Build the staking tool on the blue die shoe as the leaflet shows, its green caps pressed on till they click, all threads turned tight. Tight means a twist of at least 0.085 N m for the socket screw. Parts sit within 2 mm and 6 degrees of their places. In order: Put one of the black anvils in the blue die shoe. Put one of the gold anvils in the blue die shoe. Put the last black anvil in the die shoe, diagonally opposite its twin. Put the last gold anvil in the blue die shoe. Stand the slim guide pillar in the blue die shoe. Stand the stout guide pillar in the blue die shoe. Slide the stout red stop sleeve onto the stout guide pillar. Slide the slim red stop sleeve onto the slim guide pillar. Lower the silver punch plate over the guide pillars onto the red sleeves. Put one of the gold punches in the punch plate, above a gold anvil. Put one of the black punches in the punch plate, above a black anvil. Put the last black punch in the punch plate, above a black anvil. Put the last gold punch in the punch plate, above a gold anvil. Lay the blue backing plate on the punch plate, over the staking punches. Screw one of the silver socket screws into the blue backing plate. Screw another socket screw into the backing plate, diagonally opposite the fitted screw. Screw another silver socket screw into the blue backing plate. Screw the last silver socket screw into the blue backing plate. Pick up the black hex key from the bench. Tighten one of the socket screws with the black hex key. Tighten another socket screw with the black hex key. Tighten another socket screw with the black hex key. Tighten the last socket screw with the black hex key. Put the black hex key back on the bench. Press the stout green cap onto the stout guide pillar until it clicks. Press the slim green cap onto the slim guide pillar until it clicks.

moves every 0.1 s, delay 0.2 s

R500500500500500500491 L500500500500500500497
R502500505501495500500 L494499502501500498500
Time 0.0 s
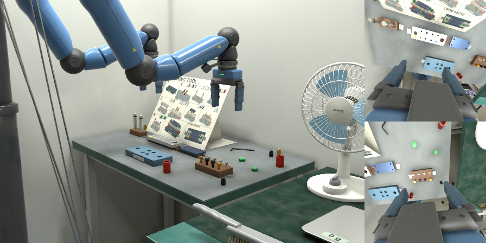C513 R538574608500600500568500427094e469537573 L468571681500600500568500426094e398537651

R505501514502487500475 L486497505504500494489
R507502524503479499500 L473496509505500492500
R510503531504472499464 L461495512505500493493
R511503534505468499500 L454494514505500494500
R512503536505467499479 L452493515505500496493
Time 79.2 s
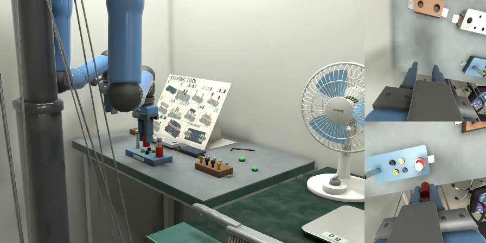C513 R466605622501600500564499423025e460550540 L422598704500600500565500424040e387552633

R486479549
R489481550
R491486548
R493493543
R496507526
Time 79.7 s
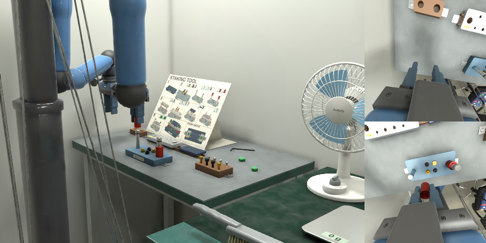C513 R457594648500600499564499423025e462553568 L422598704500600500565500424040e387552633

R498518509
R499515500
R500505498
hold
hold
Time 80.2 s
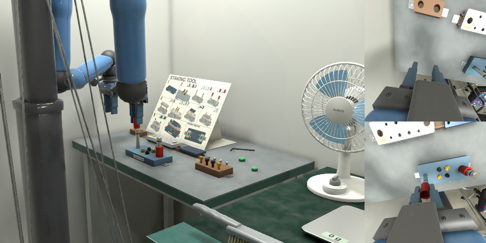C513 R455599657500600500564500423025e461551579 L422598704500600500565500424040e387552633

hold
hold
hold
R500501499
R500502500
R501504501
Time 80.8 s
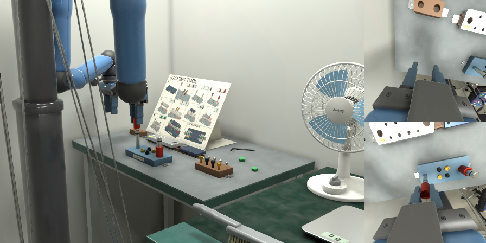C513 R455599657500600500564500423025e461552579 L422598704500600500565500424040e387552633

R501504501
R500504500
R499504500
R500504500
R500504500
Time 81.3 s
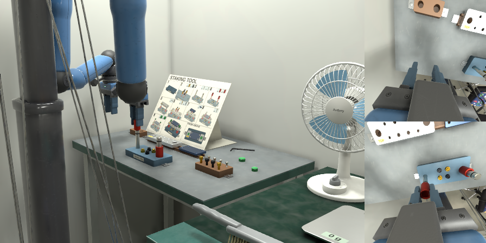C513 R455601657500600500564500423025e461552579 L422598704500600500565500424040e387552633

R500503499
hold
R500500500
hold
hold
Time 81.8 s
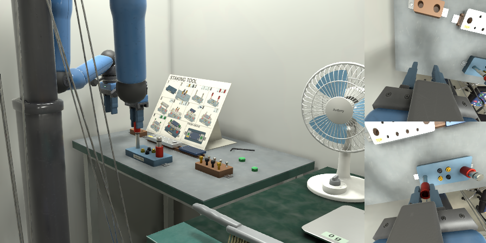C513 R455603657500600500564500423025e461552578 L422598704500600500565500424040e387552633

R500506500
R500513500
R500517500
R500518500
R500518500
R500518500
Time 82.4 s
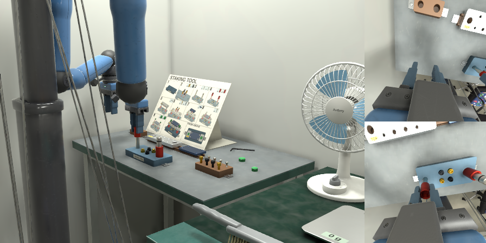C513 R455609657500600499564500423025e461552578 L422598704500600500565500424040e387552633

R500518500
R500516500
R500511500
R500506500
R500503500
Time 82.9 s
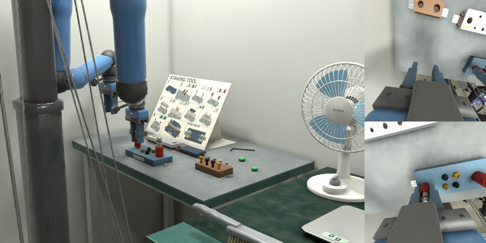C513 R455618657500600499564500423025e461552578 L422598704500600500565500424040e387552633

hold
hold
R500500500500500500510
R500500500500500500508
hold
hold
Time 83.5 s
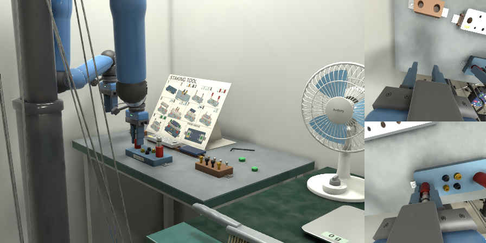C513 R455619657500600500564500423025e461552578 L422598704500600500565500424040e387552633

hold
hold
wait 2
R499491500
R499481500 L502500500500502500505
R500476500 L511502497500509500500
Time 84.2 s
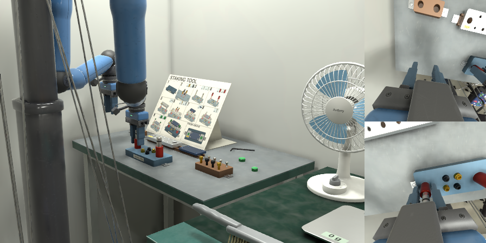C513 R455619657500600500564500423033e461552578 L422598704500600500565500424040e387552633

R500475499 L522505494500517500515
R500474499 L535508492500527500500
R502474499 L545511490500535500516
R509473492 L549512489500538499500
R516475483500500500503 L550511488500539499510
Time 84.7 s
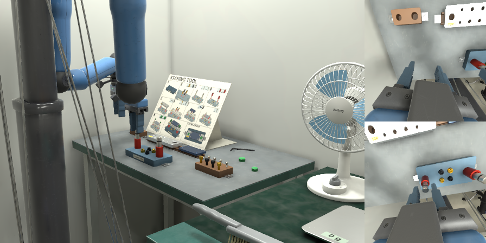C513 R455605657500600500564500423033e461552578 L434601701499600500537501407062e387553637

R525485472 L549511488500539500500
R533495464 L549511488500539500500
R537500461 L549511487499538499500
R537501461 L549512488499538499500
R536502461 L545515490500536499500
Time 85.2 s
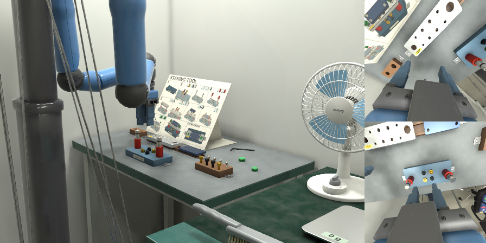C513 R468597644500600500564500423036e463553567 L461608695499600501464500407074e396553647

R536502461499500499503 L538519491500530499500
R536501461 L522523495500517499500
R536500461 L507523499500506499500
R536501461 L500514500
R536501461 L499504500
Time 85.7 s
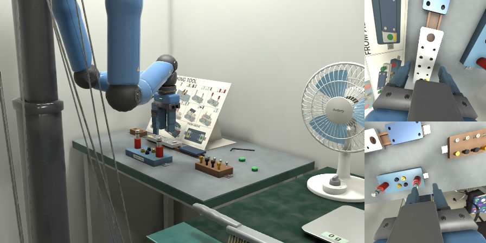C513 R488597623500600500564500423039e458552551 L480618690500600500423500436074e409551653

R537501461
R537501461
R537501461
R535501463
R528501470
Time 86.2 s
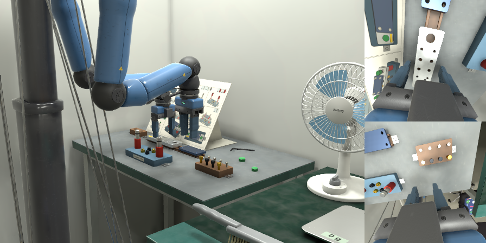C513 R508597601500600500564501423039e448551549 L480620690500600500423500436074e409551653

R520500478
R511500488
R504500496500500500500
hold
hold
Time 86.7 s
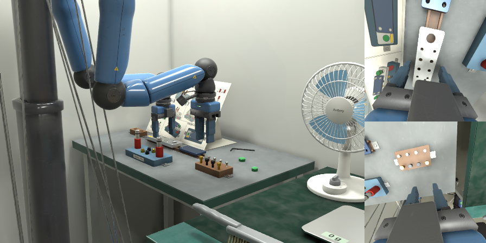C513 R519597589500600500564500423039e447552555 L480620690500600500423500436074e409551653

L500507500
L500514500500500501500
L500516500
L500514500
L500508500
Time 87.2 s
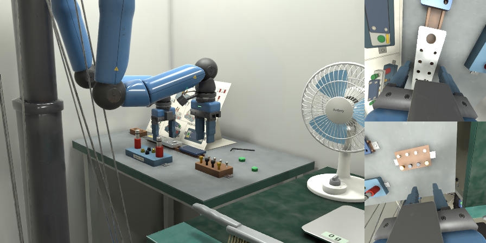C513 R519597589500600500564500423039e448552555 L480624690500600500423500436074e410551654

hold
hold
L499500500500500500460
L499500500499500500460
L500500500499500500460
hold
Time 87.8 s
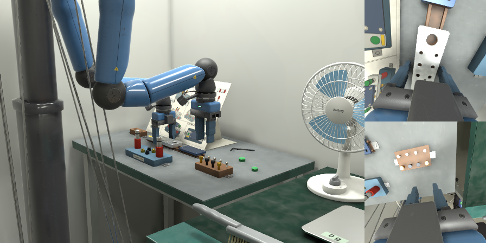C513 R519598589500600500564500423039e448552555 L480627690500600500423500436074e411551654

L500499499500500500460
L500499499501500500490
L500499500500500500490
L500500500500500500490
hold
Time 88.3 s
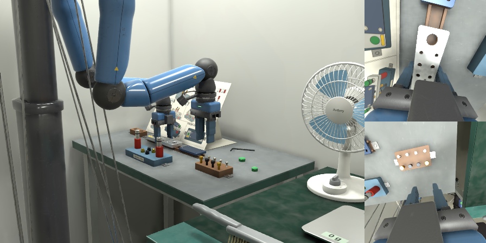C513 R519598589500600500564500423039e448552555 L480627690500600500423499436056e411551654

hold
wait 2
L500489500
L499478498
L496470485
L492467471
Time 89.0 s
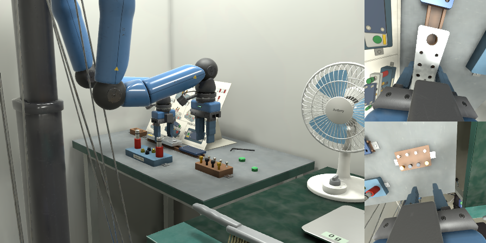C513 R519598589500600500564500423039e448552555 L480626690499600500423499436056e411551654

L489470461
L488475456
L487477454
L487477454
L488477454
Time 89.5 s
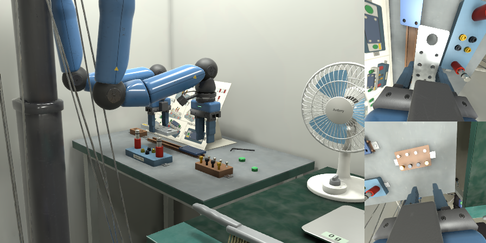C513 R519597589500600500564500423039e448552555 L475609672500600500423500436056e400553647

L488478455
L488484457
L489493461499499500500
L493507476
L498517492
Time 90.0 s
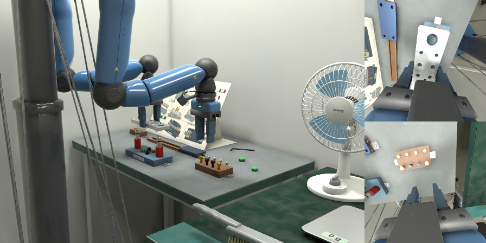C513 R519598589500600500564500423039e448552555 L468599650500600500423500436056e390553645

L500513499
hold
hold
L500499500
hold
